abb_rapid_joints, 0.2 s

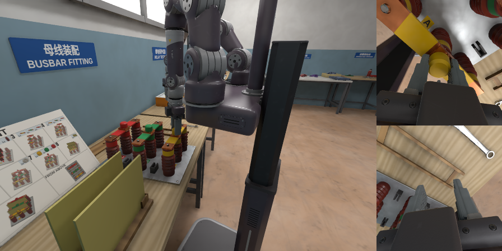R joints 3 38 10 103 0 29 27, 466 -212 1080, 1 0 -100, -51 -86 -1, 47. L joints -32 6 57 116 33 0 52, 242 74 1019, 0 0 -100, 80 -60 0, 35. Torso joints 893. Base. Camera -165 682 1351, 45 -80 -39, -87 -50 1
T_ROB_R: MoveAbsJ [3.3,38.0,9.6,102.7,0.3,29.1,27.4], vmax, fine, tool0;
T_ROB_R: g_MoveTo 47.5;
T_ROB_L: MoveAbsJ [-32.4,6.4,57.2,116.1,32.9,-0.1,52.4], vmax, fine, tool0;
T_ROB_L: g_MoveTo 34.7;
Set_torso [892.7];
Set_base [0.0,0.0,0.0];

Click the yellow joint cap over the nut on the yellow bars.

T_ROB_R: MoveAbsJ [3.3,38.0,9.6,102.7,0.3,29.0,27.4], vmax, fine, tool0;
T_ROB_L: MoveAbsJ [-32.4,7.0,56.3,116.5,32.9,-0.1,52.4], vmax, fine, tool0;
T_ROB_L: g_MoveTo 24.9;
Set_torso [893.5];
